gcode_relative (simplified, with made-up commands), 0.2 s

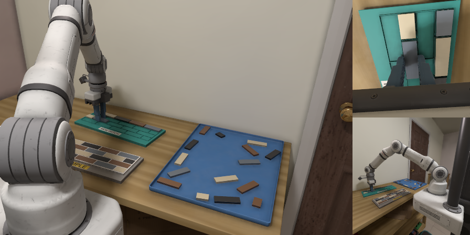R 641 311 28, 0 0 -100, 100 -10 0, 21. Base. Camera -263 -399 549, 84 34 -42, 39 -92 4

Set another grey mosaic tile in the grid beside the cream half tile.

G91 G1 X0.6 Y0.4 Z0.1 A0.0 B0.0 C0.0 S36.1
